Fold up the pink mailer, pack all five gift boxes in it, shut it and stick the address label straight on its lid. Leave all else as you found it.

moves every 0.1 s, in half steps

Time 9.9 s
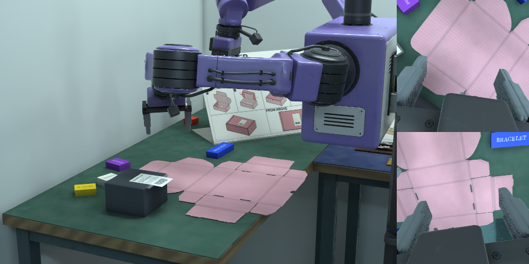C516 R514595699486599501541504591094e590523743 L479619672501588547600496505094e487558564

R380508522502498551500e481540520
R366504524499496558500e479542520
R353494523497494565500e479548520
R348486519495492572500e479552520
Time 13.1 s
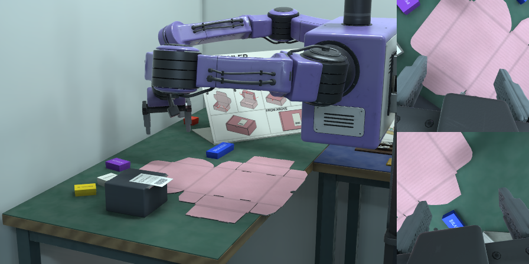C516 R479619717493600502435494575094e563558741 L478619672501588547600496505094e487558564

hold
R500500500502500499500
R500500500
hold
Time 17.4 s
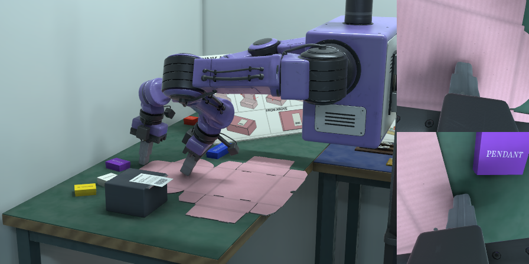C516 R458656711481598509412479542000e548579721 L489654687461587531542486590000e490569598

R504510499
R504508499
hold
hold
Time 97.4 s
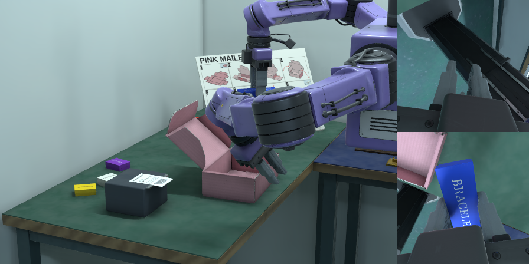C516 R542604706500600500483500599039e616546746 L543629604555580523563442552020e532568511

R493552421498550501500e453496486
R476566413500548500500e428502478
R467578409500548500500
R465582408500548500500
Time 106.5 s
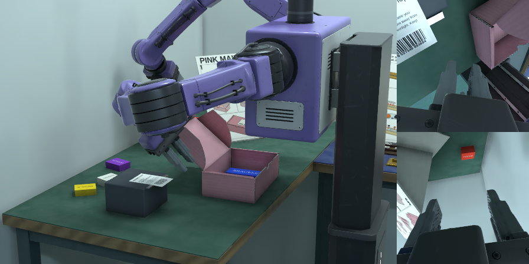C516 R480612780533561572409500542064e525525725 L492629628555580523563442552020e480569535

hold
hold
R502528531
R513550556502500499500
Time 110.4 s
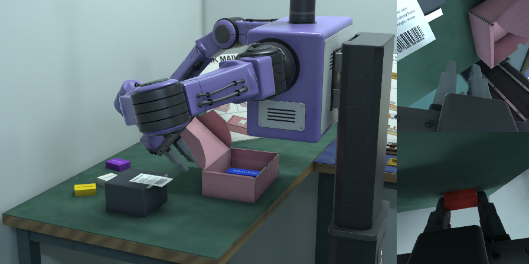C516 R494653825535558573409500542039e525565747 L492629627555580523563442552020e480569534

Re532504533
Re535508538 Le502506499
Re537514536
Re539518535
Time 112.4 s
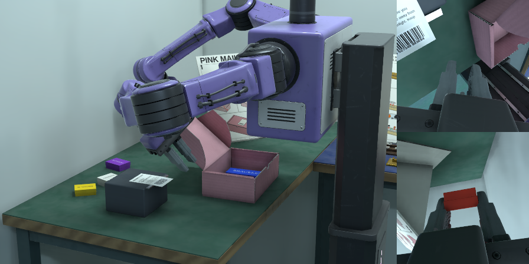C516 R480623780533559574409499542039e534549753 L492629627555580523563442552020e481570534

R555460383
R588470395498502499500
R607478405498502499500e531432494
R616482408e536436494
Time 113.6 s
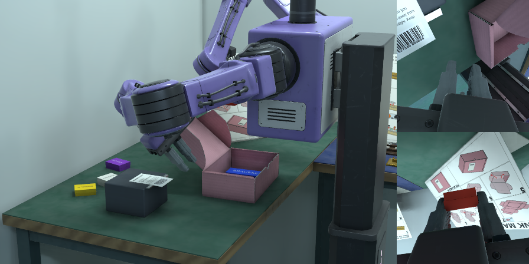C516 R526613731531562572409499541039e541521742 L492629628555580523563442552020e481570534

R548512365e425492400
R532518359499500498500e420504387
R523522357e422514380
R519524356498498499500e430524378
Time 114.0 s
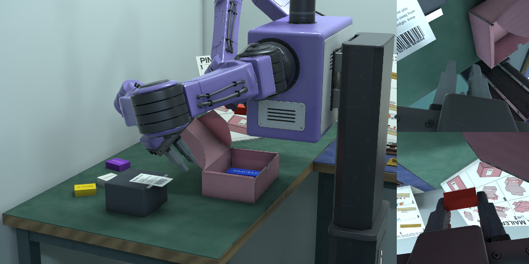C516 R532615709531561573408499540039e529520725 L492629627555580523563442552020e481570534

R517532358
R517542363
R514568384499500498500e441574392
R508594409501500498500e435614422
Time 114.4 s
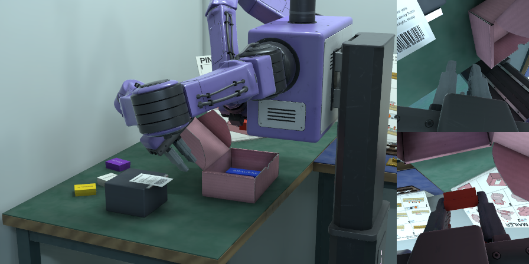C516 R534621687530561573408499539039e519527705 L492629627555580523563442552020e480570534

R505618441503500497500e434650462
R501628466e445666488
R502618483502500499500e462654506
R502596491e479624508
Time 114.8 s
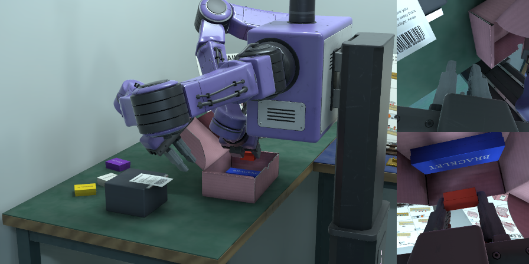C516 R534640679531559574408500539039e509551700 L492629627555580523563442552020e481570534

R503564495e491582511
Re497546505
Le498494501
R502506499500500500500
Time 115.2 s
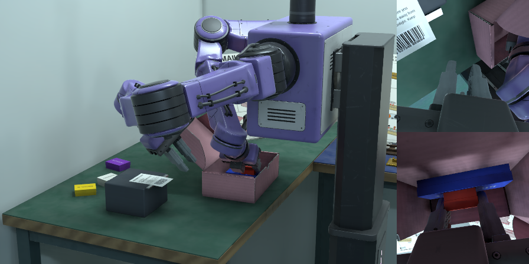C516 R534647678531559575408500539039e508561701 L492629627555580523563442552020e481570534

hold
hold
hold
R502504499498502501512e500506506 L482496509500514506540
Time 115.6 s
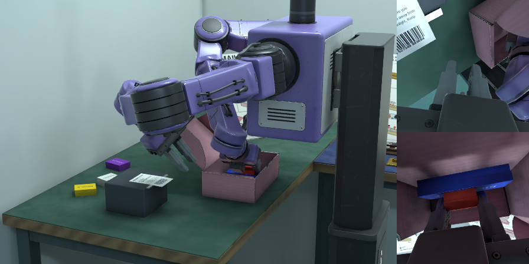C516 R534647678531558575408500538039e508561701 L492629627555580523563442552020e480569535

R502494499e500508515 L462494519499528513540e458502545
R502456501e502482524 L444494530499538519530e445504563
R501412504e506444529 L437494534498542521500
R503382518492504500500e516412558 L435494536498542521500
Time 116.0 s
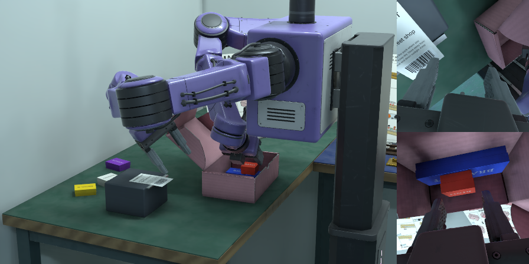C516 R534640678531560574408500539051e508559704 L483628632551585511578449538064e473569542

R509380533485506498500e528398586 L437494534498542521500
R515404554474512497500 L437494534498542521500
R519432571465514495500 L435494534498542521500
R522454581459516495500 L431496537498542521500
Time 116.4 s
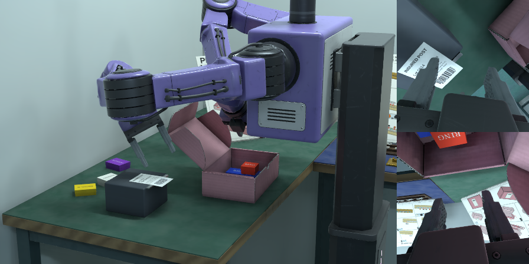C516 R536624686536570562411508544051e514546722 L473627637542591499590459518064e465568554

R523468585457518495500 L431496537498542521500
R522474581458520491500e622516674 L433496537498542521500
R517480578461520486500e631528653 L433494535498542521500
R509486572458518484500e640540632 L433494535498542521500e480498563
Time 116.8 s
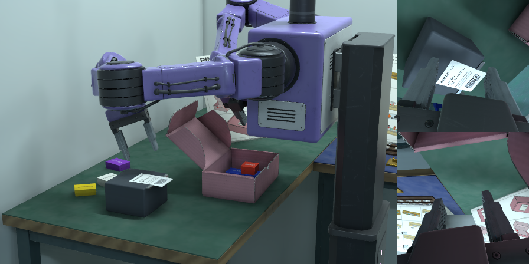C516 R539620700546580539417523550051e532547751 L462626643530595489595470496064e461566566

R499494566458516489500 L433494535498542521500e485498558
R492502554462510496500 L442494530497536519500e489500551
R490506540468506503500 L453494525498530515500
R489508530472504505500 L460496519499524513500
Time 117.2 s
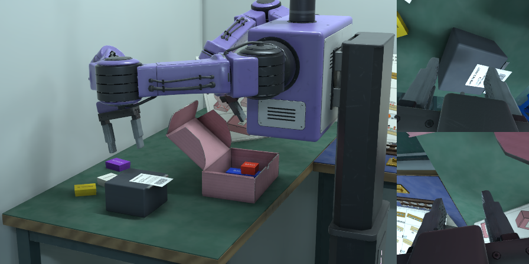C516 R538620708549585518420536548051e553553766 L452625648517597483595479477064e458566575

R488508524475502507500 L465498516499522511500
R485510523476502511500 L465498518499522511500
R483510521476500513500 L466496520499522511500
R483512521477500515500 L466496522499522513500
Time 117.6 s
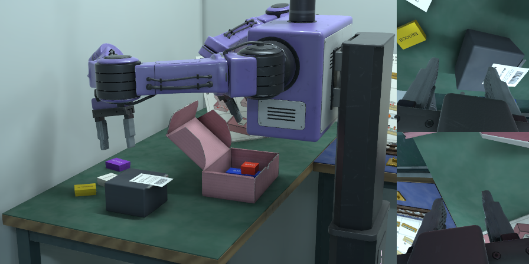C516 R536622712544590505418538543051e565558771 L446625651509598481592484465064e458565579

R483512521478500516500 L468496521501520512500
R483512521478500516500 L471498524501520510500e499510525
R482510519478500518500 L474498528499520511500e499512527
R481510520478500518500 L475498532499522511500
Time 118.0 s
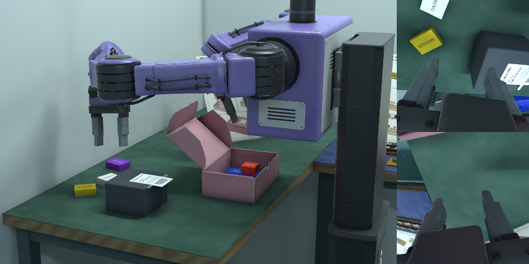C516 R533624715536593493415536539051e576562772 L442624655501598480588490454064e457566584

R481512522478500518500 L477498537499522511500
R476514527472502520500 L485498560500528515500
R473516530468502521500 L493502583498534517500
R478512527476500517500 L503524595498536517500e509526585
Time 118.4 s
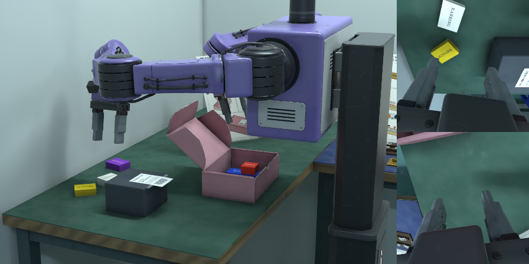C516 R529626719525594478412532534051e586565772 L439624665490597480580496441064e457567592

R488508518486500510500 L508552591498532515500e513542579
L507580562499520511500e515556554
L505592532e513554532
L500572508501504504500e508542508
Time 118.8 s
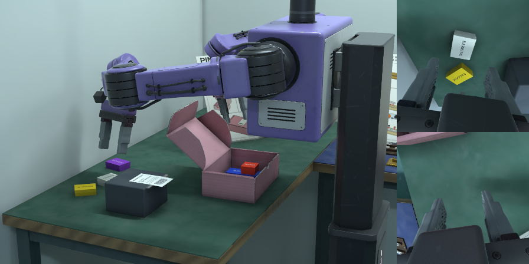C516 R528627721522594474411530533051e590565772 L440636675483596480573499432064e460574603

L502542501
hold
hold
R500500500
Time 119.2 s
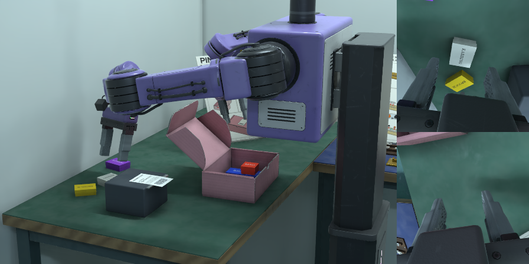C516 R528627721522594474411530533051e590565772 L441640676482596481573500432064e460577603

hold
L495520495502500499500
L489556489502502499500
L483582484e508542490
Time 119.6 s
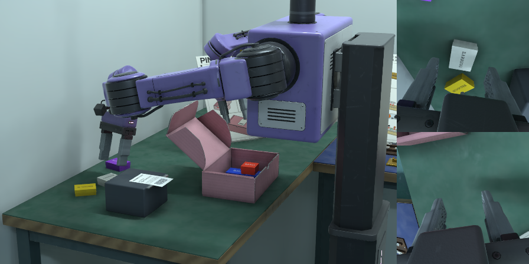C516 R528627721522594474411530533051e590565772 L440642675482597481573500431064e460579603

L483586482e509546489
L488566487e509536494
hold
L499514496
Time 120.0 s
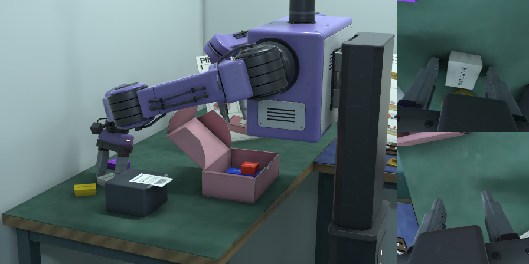C516 R528627721522594474411530533051e590565772 L438655673482597481572500431064e462585602

hold
hold
hold
L500500500500500500471
hold
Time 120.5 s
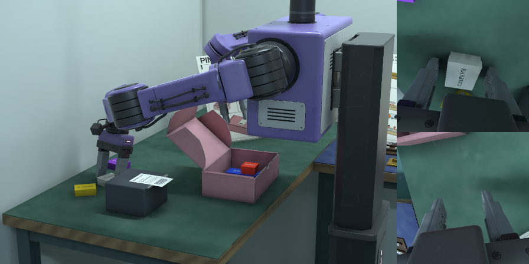C516 R528627721522594474411530533051e590565772 L438655672482597482572500431056e462585601

hold
hold
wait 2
L498456492
L497416480e484458471
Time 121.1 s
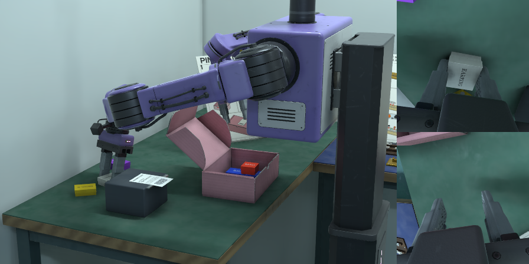C516 R528627721522594474411530533051e590565772 L438654672482597481572500431039e461585601

L490394449502496499500e479450439
L488402416499494498500
L493418390499490498500
L509432381498490499500
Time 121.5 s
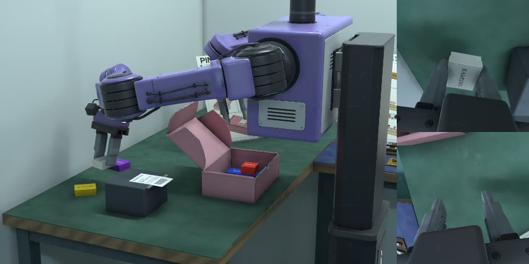C516 R528627721522594474411530533051e590565772 L436638662482597482574501433039e458576589

L545452392498488499500e503464398
L585468410498488499500e509474411
L615482427498488499500e511480427
L628490438498488499500e511482441
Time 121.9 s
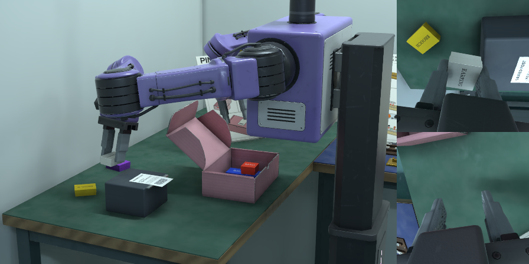C516 R528627721523594474411530533051e590565772 L446631646483597481578501437039e459571573

L633494441497488497500
L633494441499488496500
L635494440499488496500e509478466
L635494440497488497500e507478479
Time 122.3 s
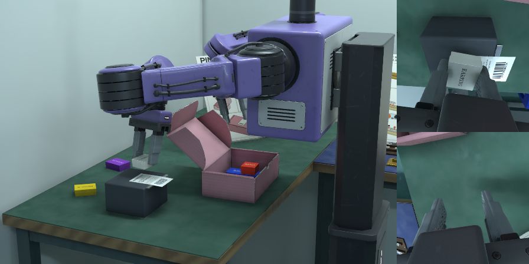C516 R528627721523594474411530533051e590565772 L467630637485597480582501442039e461567565

L636494442488486493500e497478505
Re500500500 L632494443475484486500e491470534
L614494452469484486500e484466554
Re501504498 L593496460467484486500e486472564
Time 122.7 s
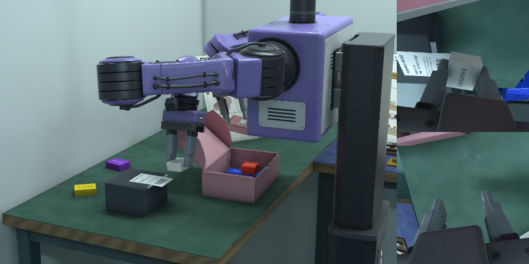C516 R528627721522594475411530533051e590565772 L488629628491595470586492449039e460563568

L576496467468486488500
L574496474469488492500
L584494496477490500500
L595496522488492509500e493480626
